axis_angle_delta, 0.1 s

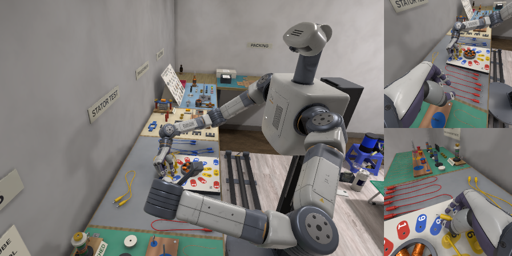R 563 -28 42, -41 46 -79, 74 67 0, 8, tips 15 31 124, 16 63 125, 6 44 74, -10 41 66, -21 40 59. L 527 294 227, -43 -25 -87, -50 86 0, 8, tips 15 -30 125, 15 -63 125, 6 -43 74, -10 -40 66, -22 -39 60. Base. Camera 550 777 744, -9 -87 -48, -100 9 3

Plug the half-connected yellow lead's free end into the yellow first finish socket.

right position: 0.0 0.0 -0.7; rotation: -0.68 -0.72 0.12 0.1; gripper: 0.1; thumb: 0.0 0.4 0.0; index: 0.0 -0.5 0.0; middle: 0.0 0.0 0.0; ring: 0.0 0.0 0.0; little: 0.0 0.0 -0.1
left position: 0.0 0.0 0.0; gripper: 0.8; thumb: 0.1 0.0 0.0; index: 0.0 -0.1 0.0; middle: 0.0 0.0 0.0; ring: 0.0 -0.1 0.0; little: 0.1 0.0 0.0
base: 0.0 0.0 0.0
